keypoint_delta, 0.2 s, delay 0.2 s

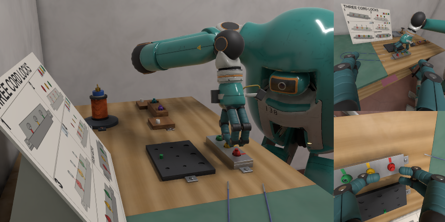R 150 298 705, 3 97 -24, 14 -25 -96, 37, tips 0 -27 128, 12 26 131, -12 26 130. L 383 122 549, -91 33 26, 24 -8 97, 126, tips 0 75 145, 12 -74 147, -12 -74 147. Base. Camera 338, 0 29 96, 100 2 0

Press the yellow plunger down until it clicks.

R500516503499500505500498496t500500502i500500500m500500500 L500500500
